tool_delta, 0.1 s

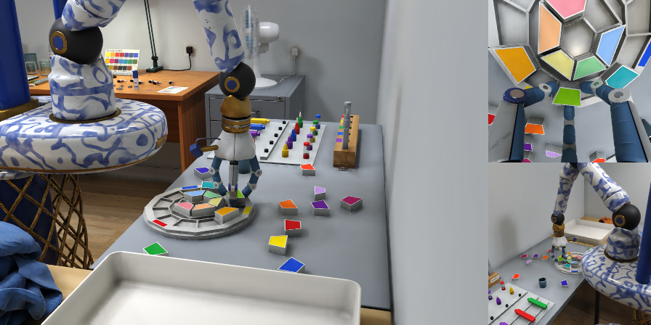R -27 437 985, -4 100 5, 4 -5 100, 39, tips 0 -29 146, 24 14 147, -23 13 146. Base. Camera 1253, 0 35 94, 100 1 0

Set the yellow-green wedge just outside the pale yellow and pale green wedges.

R501501482500500500502t500499500i501501500m498502501
